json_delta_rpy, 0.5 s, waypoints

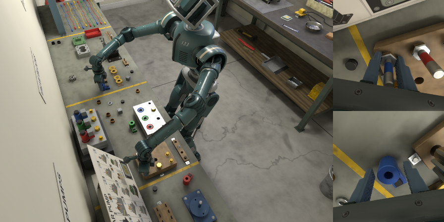R 575 -243 34, 0 0 -100, -47 -88 0, 52. L 557 484 50, -1 -1 -100, -51 -86 1, 27. Base. Camera 729 1041 1160, -30 -59 -75, -90 44 1

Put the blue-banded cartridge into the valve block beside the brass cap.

{"right": {"position": {"x": -0.3, "y": 0.2, "z": 0.3}}, "left": {"position": {"x": 0.0, "y": 0.0, "z": 50.0}, "grip": 0.00}, "base": {"forward": -0.1, "left": 0.1, "turn_left": 0.0}}
